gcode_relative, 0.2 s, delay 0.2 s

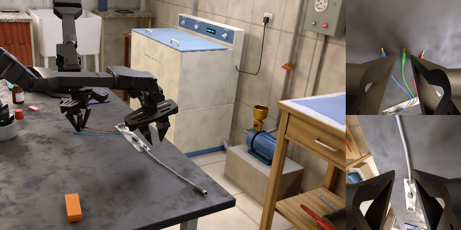R 511 -72 875, 11 30 -95, -81 -53 -26, 28. L 237 88 814, 13 -2 -99, 20 98 1, 24. Camera 616 -1035 1346, -6 93 -37, 99 9 7

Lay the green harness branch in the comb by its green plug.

T1 G91 G1 X0.0 Y0.0 Z0.0 A0.0 B0.0 C0.0 S27.0
T2 G91 G1 X-0.2 Y-0.9 Z0.0 A-0.2 B0.0 C0.0 S19.9
